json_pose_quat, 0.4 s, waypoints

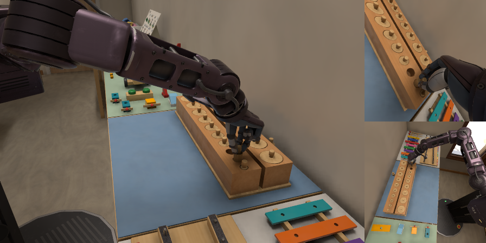R 335 -562 100, -1 -2 -100, 100 -9 -1, 6, tips 12 29 104, 19 46 105, 6 48 105, -8 35 49, -18 34 45. Base. Camera -116 -827 423, 64 62 -45, 70 -72 -1
{"arm": {"position": [0.335, -0.562, 0.100], "rotation": [0.004, 0.737, 0.676, -0.009], "gripper": 0.006, "thumb": [0.012, 0.029, 0.104], "index": [0.019, 0.046, 0.105], "middle": [0.006, 0.048, 0.105], "ring": [-0.008, 0.035, 0.049], "little": [-0.018, 0.034, 0.045]}, "base": [0.000, 0.000, 0.000]}

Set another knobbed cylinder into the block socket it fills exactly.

{"arm": {"position": [0.335, -0.562, 0.090], "gripper": 0.000, "thumb": [0.013, 0.034, 0.103], "index": [0.019, 0.043, 0.105], "middle": [0.005, 0.046, 0.104]}}
